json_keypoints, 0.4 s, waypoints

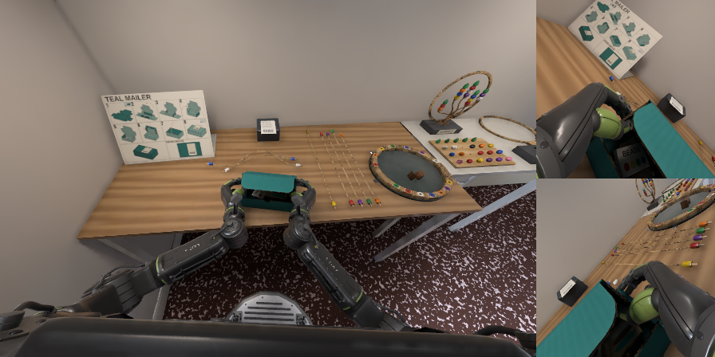R 517 -81 882, 85 42 -32, 45 -89 -1, 26, tips 15 25 124, 24 66 125, 6 66 125, -10 40 65, -21 39 59. L 515 111 890, 85 -43 -31, -45 -89 0, 0, tips 15 -38 124, 23 -54 125, 7 -53 125, -10 -43 56, -22 -42 51. Base. Head 2 50. Camera 98 3 1417, 64 2 -77, 4 -100 0
{"right": {"points": [415.5, -132.3, 920.6, 507.0, -61.0, 882.5, 527.3, -101.7, 882.2], "thumb": [15.0, 25.5, 124.0], "index": [23.8, 66.1, 125.0], "middle": [6.2, 65.9, 125.2], "ring": [-9.8, 40.5, 65.4], "little": [-21.2, 38.8, 58.9]}, "left": {"points": [412.8, 162.9, 926.9, 510.1, 102.4, 889.9, 519.2, 120.3, 889.9], "thumb": [15.2, -38.3, 124.3], "index": [23.2, -53.8, 125.1], "middle": [7.2, -53.1, 125.3], "ring": [-9.8, -42.9, 56.2], "little": [-21.8, -41.8, 51.3]}, "base": [0.0, 0.0, 0.000], "head": [0.036, 0.874]}

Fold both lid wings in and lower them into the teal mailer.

{"right": {"points": [394.5, -135.0, 924.4, 486.5, -64.5, 886.3, 505.9, -103.4, 886.1], "thumb": [15.0, 27.5, 125.0], "index": [23.3, 66.6, 125.3], "middle": [6.2, 66.2, 125.4], "ring": [-9.8, 40.4, 66.0], "little": [-20.9, 38.9, 59.1]}, "left": {"points": [413.5, 164.2, 925.2, 510.3, 102.9, 887.9, 519.4, 120.7, 887.9], "thumb": [12.2, -49.3, 120.3], "index": [22.2, -47.8, 123.1], "middle": [6.2, -47.1, 122.3], "ring": [-10.0, -42.7, 55.9], "little": [-21.4, -41.8, 51.2]}, "base": [0.1, -0.1, 0.000]}
